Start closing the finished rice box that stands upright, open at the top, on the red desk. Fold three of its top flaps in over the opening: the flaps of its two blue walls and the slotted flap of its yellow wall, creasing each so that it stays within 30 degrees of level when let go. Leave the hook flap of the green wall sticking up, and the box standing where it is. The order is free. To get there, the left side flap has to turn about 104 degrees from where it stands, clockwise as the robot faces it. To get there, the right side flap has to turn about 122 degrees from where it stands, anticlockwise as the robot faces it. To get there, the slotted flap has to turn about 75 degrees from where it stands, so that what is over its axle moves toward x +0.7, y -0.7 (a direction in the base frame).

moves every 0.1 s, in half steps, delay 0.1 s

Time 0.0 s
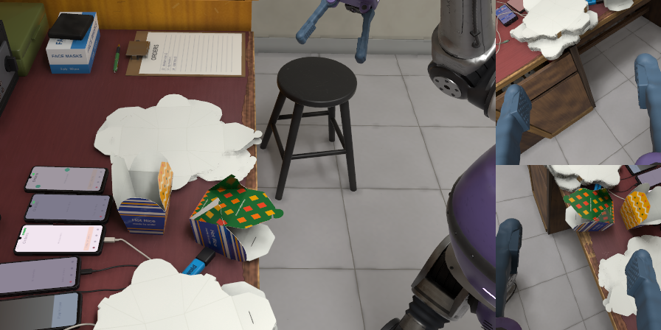C543 R539645478461566436414499551100e571574443 L596658348420548537541498591100e691691310

hold
R480504495502506498500
R451508487502518494500
R425514482505526490500
R411518479507532488500
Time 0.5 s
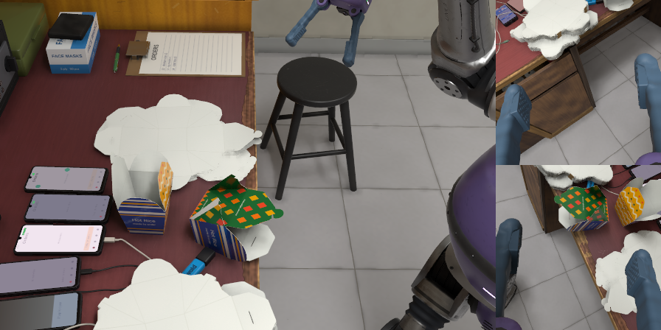C543 R532647477458568440419501559100e569577439 L596658348420548537541499591100e691691310

R405522477507534488500
R403526477507534488500
R405530477505536488500
R405532477505536490500
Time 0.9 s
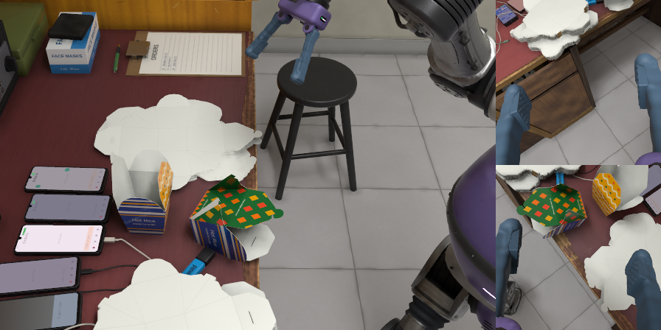C543 R511652471452576455436505577100e562589424 L596658348420548537541499591100e691691310

R405534477507534490500e486558455
R403536477507534488500e486558461
R405540477507536490500e484560467
R405544477507536490500
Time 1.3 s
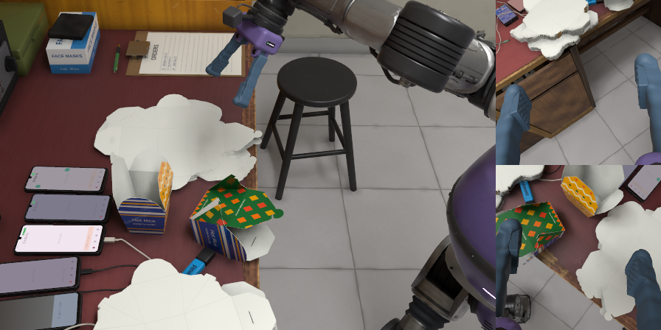C543 R490660466450582472458506591100e558602414 L596658348420548537541499591100e691691310

R407544477507534490500
R409548477507532490500
R411550477507532490500
R411552479507534490500
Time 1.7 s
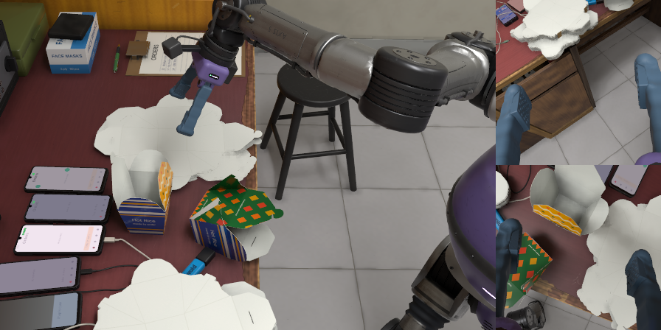C543 R471671461453587489483503598100e553616410 L596658348420548537541499591100e691691310

R419548482504530492500
R433542484504524492500
R456526490502516496500
R482510495
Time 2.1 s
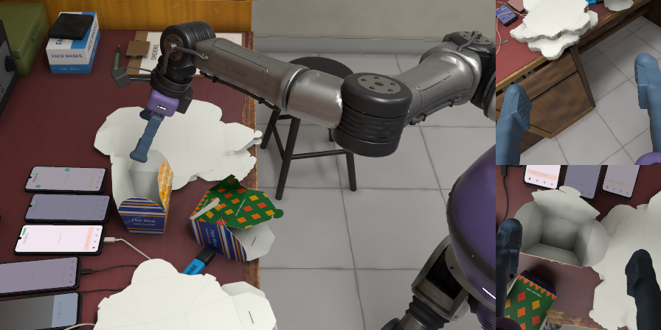C543 R455681457458591501503500600100e545628411 L596658348420548537541499591100e691691310

hold
hold
R498504506500500500460
R490530530492500500460
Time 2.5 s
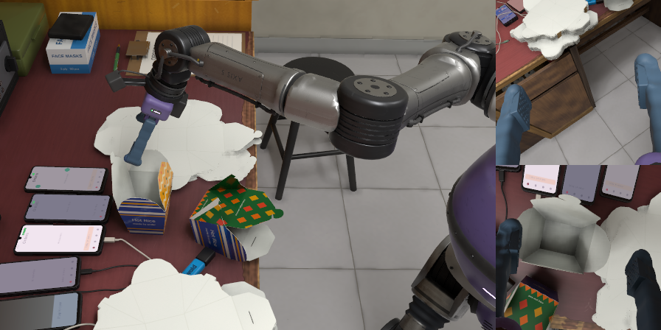C543 R454681456458591501504500600100e544629412 L596658348420548537541499591100e691691310

R485560553484500501460
R487572555480500501467
R494568540482500501500
R499558518488500501500
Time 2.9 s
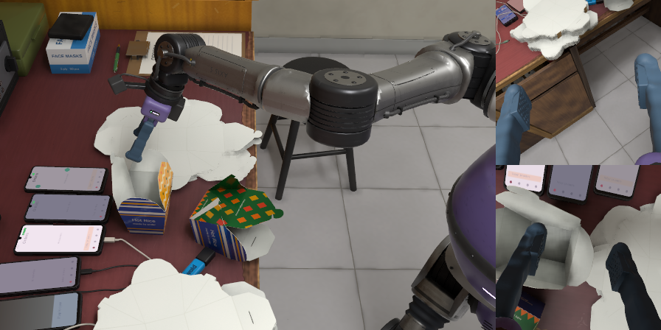C543 R451694466458590491505512599057e536631419 L595658348420548537541499591100e691691310

R502546502
R500526496
R500508498
hold
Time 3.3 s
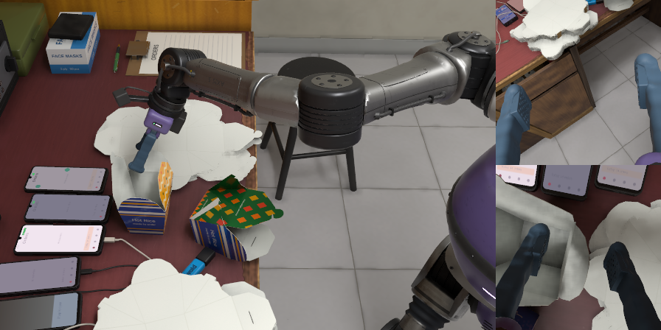C543 R451702467457590488505516599055e533635422 L595658348420548537541498591100e691691310

hold
R500500500500500500460
R500500500500500500460
R500500500500500500460
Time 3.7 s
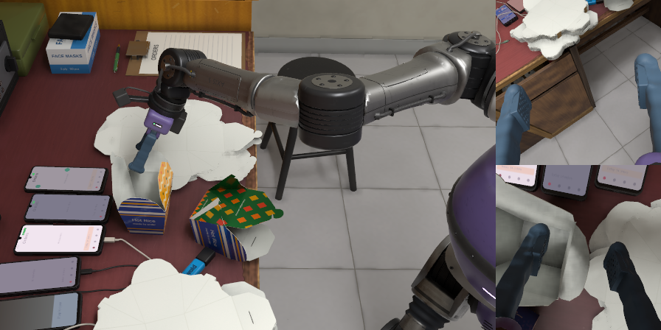C543 R451702467457590488505516599053e533635422 L596658348420548537541499591100e691691310

R500500500500500500460
R500500500500500500480
hold
hold
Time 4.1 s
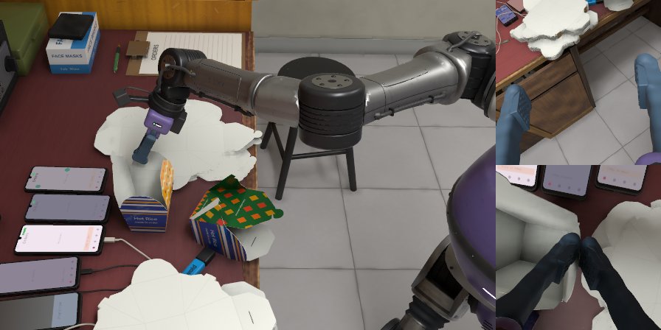C543 R451702467457590488505516599000e533635422 L596658348420548537541499591100e691691310

hold
R500500496508500500500
R499498488524500499500e522514469
R499496484534500498500
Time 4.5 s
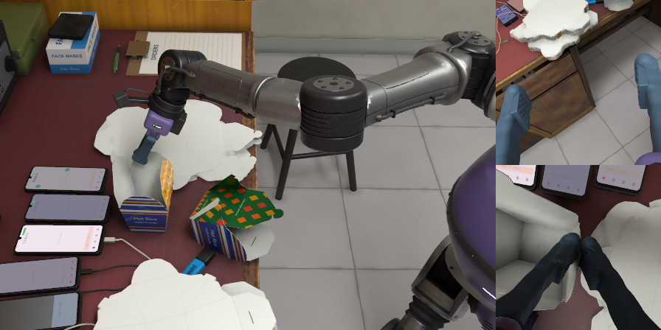C543 R451702467457590492505511599000e534635421 L596658348420548537541499591100e691691310

R499498486536500498500
R498500492536500498500
R498502494534500498500
R500502492534502498500
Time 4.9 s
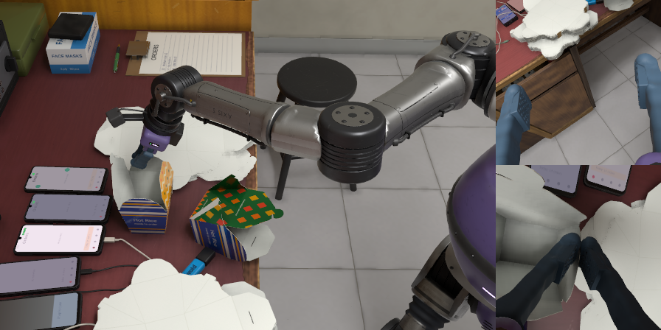C543 R451702464459590517504484599000e540642413 L596658348420548537541499591100e691691310

R500502492536500500500
R498502492536500500500
R498502492534500498500
R498502494526500497500
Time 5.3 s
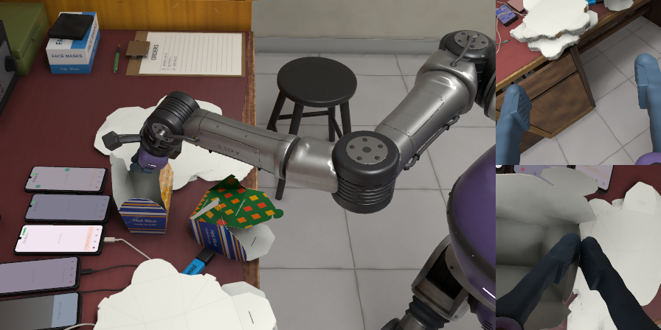C543 R451702462459582540504458591000e546652408 L596658348420548537541499591100e691691310

R500502498514500501500
hold
R500500500500500500500
hold
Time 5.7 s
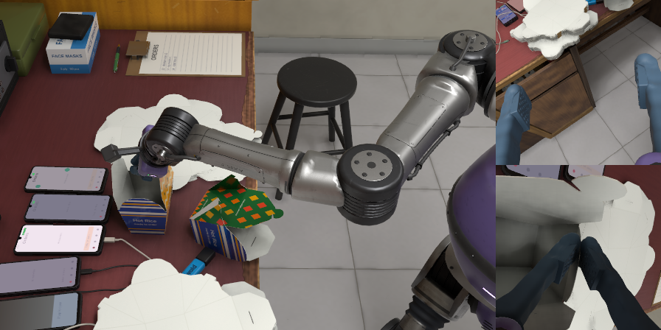C543 R451702462459578548504450586000e548657407 L596658348420548537541499591100e691691310

hold
R500498502492498500540
R500498502482496501540
R500498502480496501540
